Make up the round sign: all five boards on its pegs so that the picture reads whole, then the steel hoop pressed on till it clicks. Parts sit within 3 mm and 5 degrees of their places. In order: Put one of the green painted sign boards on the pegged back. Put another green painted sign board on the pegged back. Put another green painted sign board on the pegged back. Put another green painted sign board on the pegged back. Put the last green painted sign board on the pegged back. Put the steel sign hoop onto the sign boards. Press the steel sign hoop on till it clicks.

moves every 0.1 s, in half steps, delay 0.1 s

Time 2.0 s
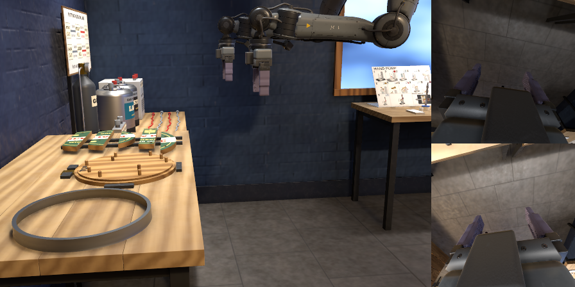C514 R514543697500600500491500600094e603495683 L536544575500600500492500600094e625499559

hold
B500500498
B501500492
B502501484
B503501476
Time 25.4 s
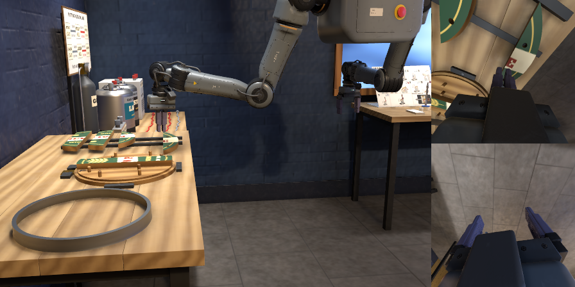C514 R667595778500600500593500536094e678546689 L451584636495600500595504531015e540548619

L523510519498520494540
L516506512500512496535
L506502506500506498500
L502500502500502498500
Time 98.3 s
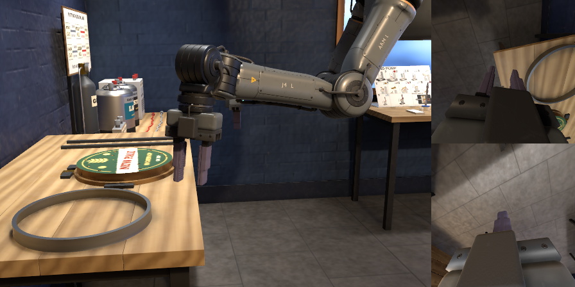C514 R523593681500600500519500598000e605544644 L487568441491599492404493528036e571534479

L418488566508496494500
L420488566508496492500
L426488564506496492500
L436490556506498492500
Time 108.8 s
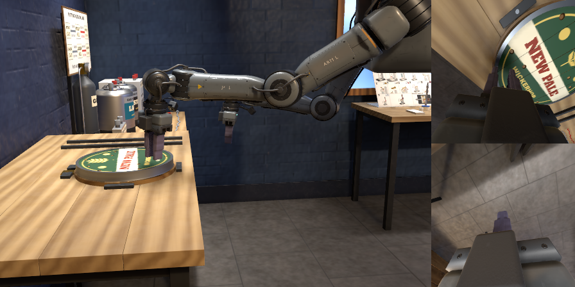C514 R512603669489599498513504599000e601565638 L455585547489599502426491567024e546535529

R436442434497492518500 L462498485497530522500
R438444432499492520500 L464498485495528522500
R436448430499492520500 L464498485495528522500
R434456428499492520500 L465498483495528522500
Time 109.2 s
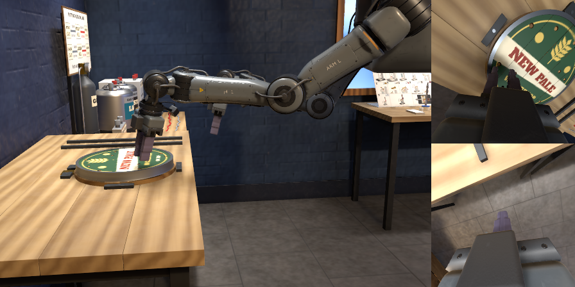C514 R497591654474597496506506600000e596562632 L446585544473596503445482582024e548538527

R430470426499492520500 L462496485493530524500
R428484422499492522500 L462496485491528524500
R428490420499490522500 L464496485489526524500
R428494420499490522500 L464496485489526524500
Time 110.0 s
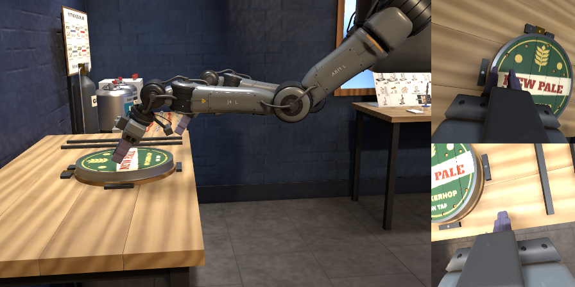C514 R465584619445583491491505600000e585555624 L430584537444582507491485599024e551543522

R430494422501492522500 L464494485485522524500
R432494424501494522500 L468496485485522522500
R446498440501494518500 L476496489488516516500
R463498459502496514500 L484496494492510512500
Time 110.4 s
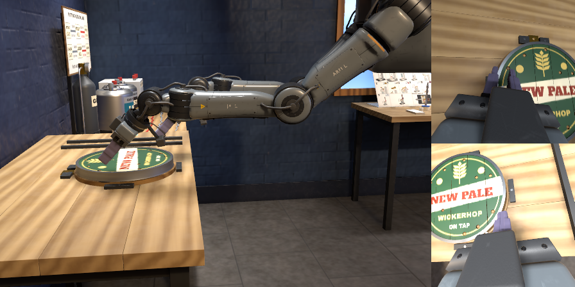C514 R449582602433574489485502599000e577547620 L423583533432573509510497599024e550543518

R483498481 L492498500
R496500496
hold
hold
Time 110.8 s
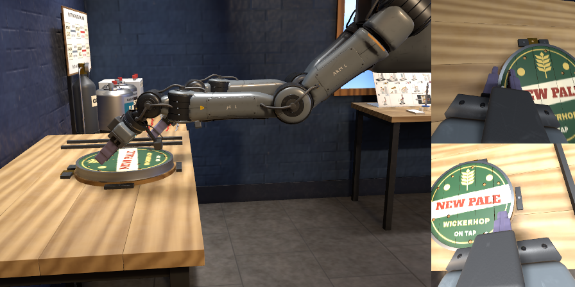C514 R446582598430571489484500599000e574544618 L421582533430571509513500599024e550543517

hold
hold
L502500500
L502500498
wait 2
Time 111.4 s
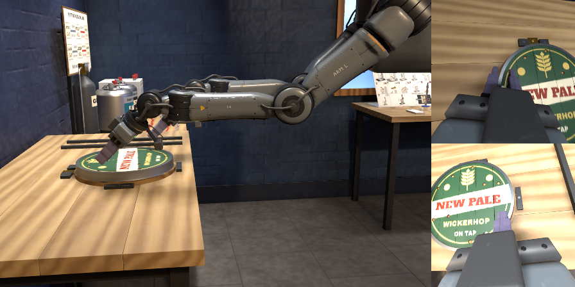C514 R446582598430571489484500599000e574544618 L421582533430571509513500599024e550543517

L500500500
hold
L500500500500500500476
hold
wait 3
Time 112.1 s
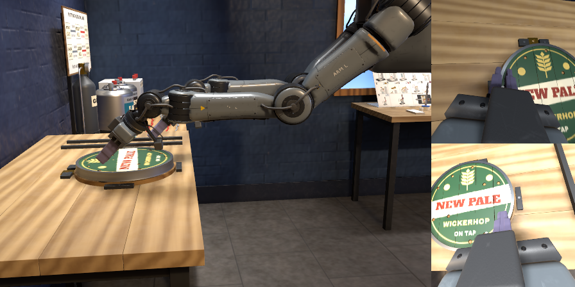C514 R446582598430571489484500599000e574544618 L421582533430571509513500599004e550543516

hold
R500510500 L500508500
R500524500 L500524500
R500530500 L502532500
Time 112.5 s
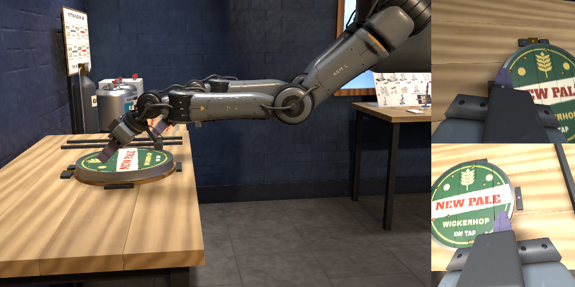C514 R446583598430571489484500599000e574544618 L421583533430571509513500599000e550543516

R500526500 L502526500
R500520500 L500520500
R500516500 L498516500
R500514500 L500514500
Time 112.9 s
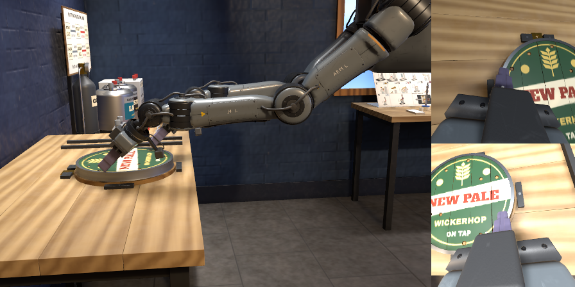C514 R446589598430571489484500599000e574543618 L421589533430571509513500599000e550543517

hold
R502504500 L504506500
R502486500 L502488500
R502470500 L502470500
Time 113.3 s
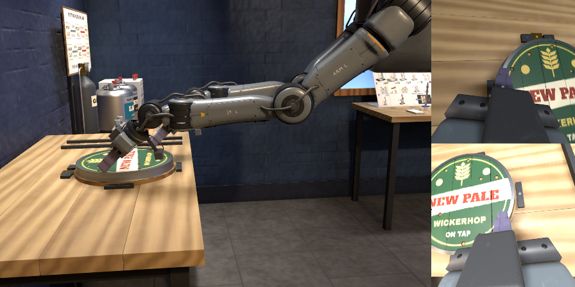C514 R446589598430570489484500599000e574544618 L421589533430571509513500599000e550543517

R500464500 L500462500
R498472500 L498472500
hold
hold
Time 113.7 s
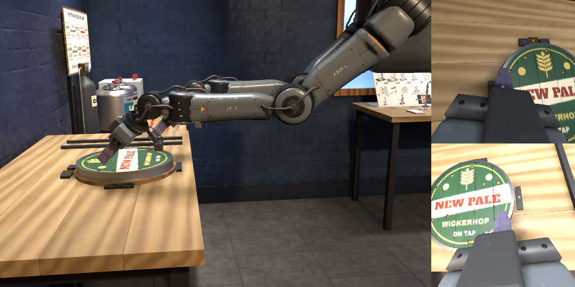C514 R446582598430571489484500599000e574544618 L421583533430571509513500599000e550543517

hold
hold
R520484503500500500540 L520484497500500500540
R542466507500500500540 L542466495500500500540
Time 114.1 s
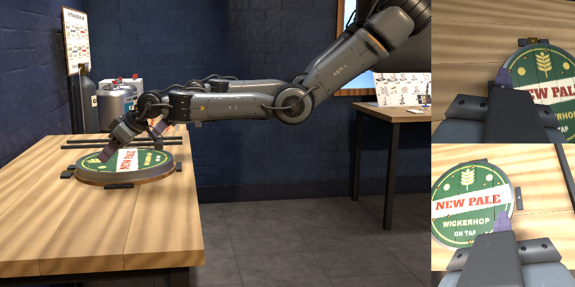C514 R446582598430571489484500599000e574544618 L421582533430571509513500599000e550543516

R562458510500500500540 L562458494500500500540
R568452512500500500540 L568452492500500500540
R556456510500500500540 L556456494500500500540
R538468507500500500540 L538468497500500500540
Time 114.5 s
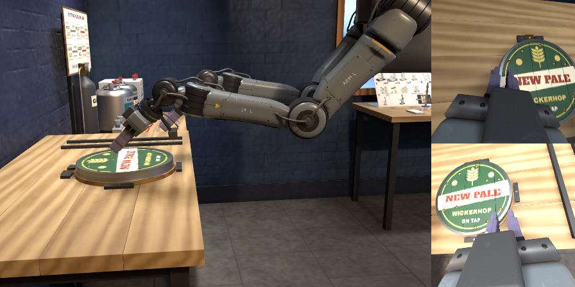C514 R458573600430570489484500599029e584554619 L434573531430571509513500599023e560553515

R518484505502500500540 L518482499500500500540
R504496502502500500536 L506496500500502500540
L500500500500502500527
hold
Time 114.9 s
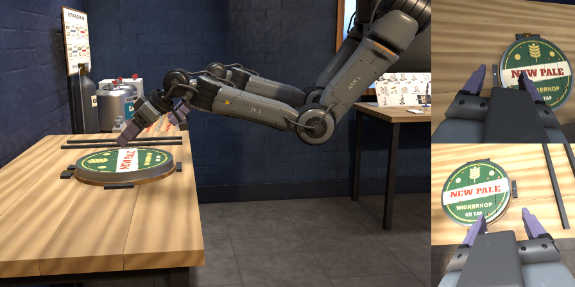C514 R463569601430570489484500599087e587556620 L439569530430570509513500599081e564556515

hold
hold
hold
hold
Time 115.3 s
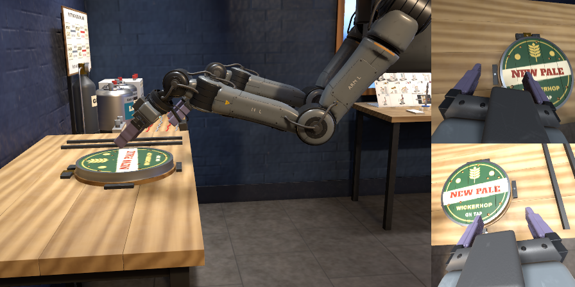C514 R463569601430570489484500599094e587556620 L439569530430571509513500599094e564556515

hold
hold
hold
hold
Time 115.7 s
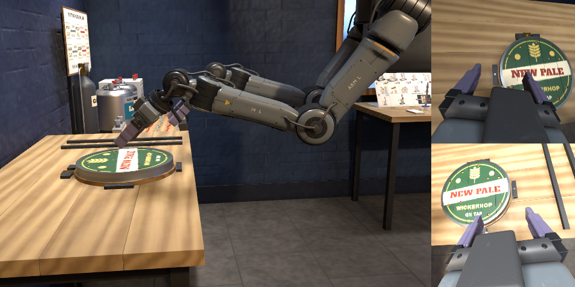C514 R463569601430570489484500599094e587556620 L439569530430571509513500599094e564556515

done
